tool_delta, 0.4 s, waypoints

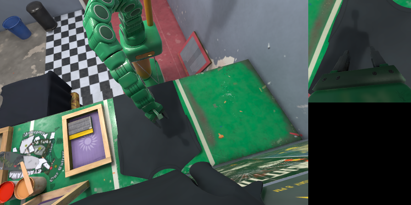R -27 823 220, 39 87 -31, -64 1 -77, 60. Camera 911, -8 92 38, 100 9 0

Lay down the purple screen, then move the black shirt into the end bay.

R536456522505500491500
